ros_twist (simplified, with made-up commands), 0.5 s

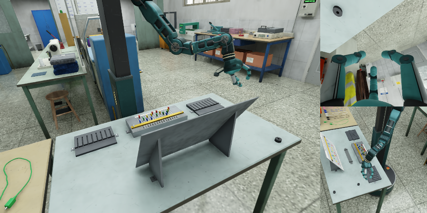R 466 -436 1011, 60 -13 -79, 73 48 48, 46, tips 0 -31 152, 27 16 152, -27 16 153. Base. Camera -317 -1090 1375, 34 81 -48, 91 -42 -6

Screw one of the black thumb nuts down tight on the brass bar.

twist: {linear: {x: -0.068, y: -0.056, z: 0.002}, angular: {x: -0.34, y: 0.81, z: 1.37}}
gripper: {position: 0.046}
thumb: {thumb_x: 0.000, thumb_y: 0.000, thumb_z: 0.000}
index: {index_x: 0.000, index_y: 0.000, index_z: 0.000}
middle: {middle_x: 0.000, middle_y: 0.000, middle_z: 0.000}
cmd_vel: {linear: {x: 0.000, y: 0.000}, angular: {z: 0.000}}
